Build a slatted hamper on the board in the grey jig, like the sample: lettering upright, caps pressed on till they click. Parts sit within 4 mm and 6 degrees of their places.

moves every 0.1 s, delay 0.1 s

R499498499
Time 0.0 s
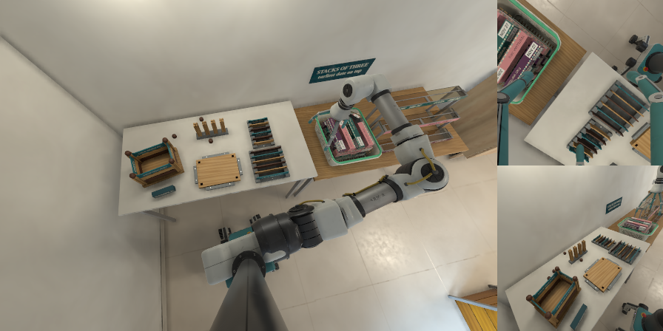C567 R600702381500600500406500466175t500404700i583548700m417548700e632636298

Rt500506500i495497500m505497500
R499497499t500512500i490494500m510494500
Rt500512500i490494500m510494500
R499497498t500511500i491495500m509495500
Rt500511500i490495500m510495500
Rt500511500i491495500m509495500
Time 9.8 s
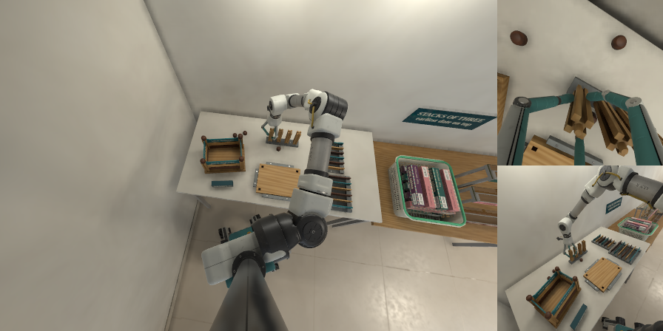C567 R539761414500600500599500485025t500482698i517508699m483509699e567626353

Rt500503499i492498498m509497498
hold
R499497499
R499493500m509497497
R499484500e506500499
R498472495e516492493
R496461486e524485488
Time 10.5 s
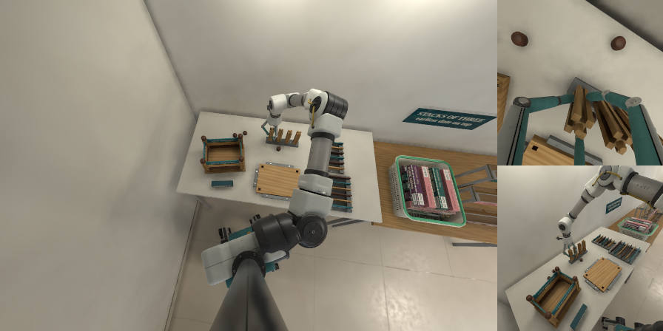C567 R538759414500600500599500485025t500483698i517508699m483509699e568626353

R492460465e531479483
R487466444e533475479
R483478427e530475478
R480487419e526482481
R480495416t500504499i489497497m511497497e521487484
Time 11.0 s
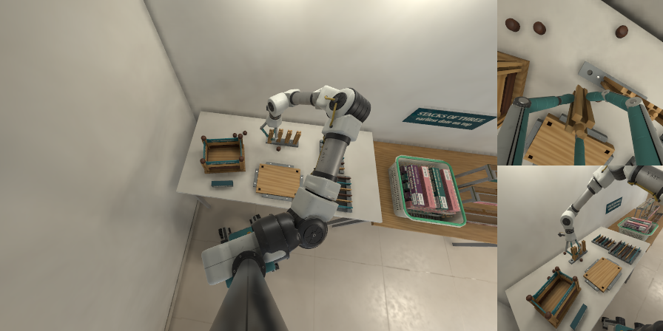C567 R535746399500600501599500485025t500483698i517508699m483509699e579615345

R479499415t500503499i491498497m509497497e517491487
R480501414e515497490
R479502414498500499500e512503495
R480503415e506506500
R480505416e501510505
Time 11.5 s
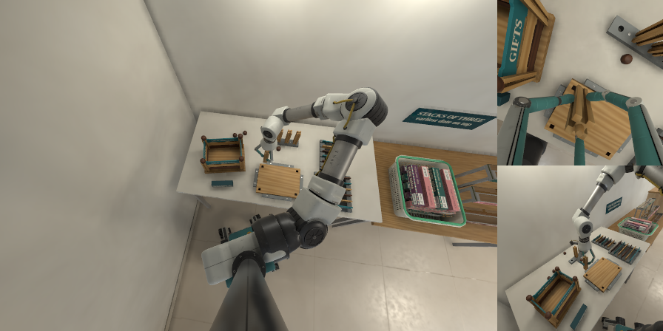C567 R527745364500600501599500485025t500483698i517509699m483509699e585610340

R481509418499500500500e493513510
R482514424e487519516
R486518442e483521518
R491520462
R495516481
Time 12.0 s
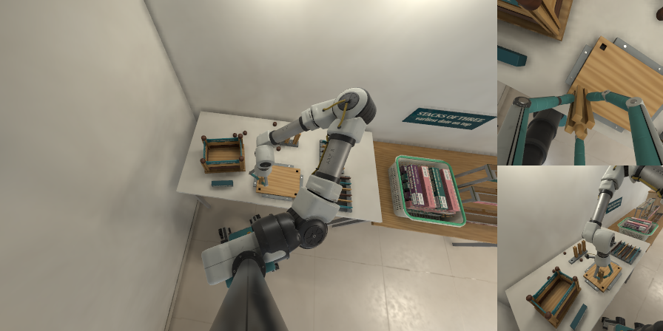C567 R519750333501600500599499486025t500483698i517509699m483509699e580615345

hold
hold
hold
hold
Rt500502499m510497497
R500501499499499500500
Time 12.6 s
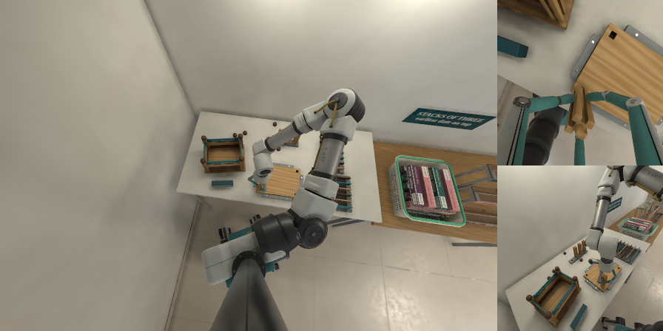C567 R519755328501600499599499485025t500483698i517509699m483509699e576618348

R500503499i490498498
R500505499t500502500
R500505499
R500506499
R500506498
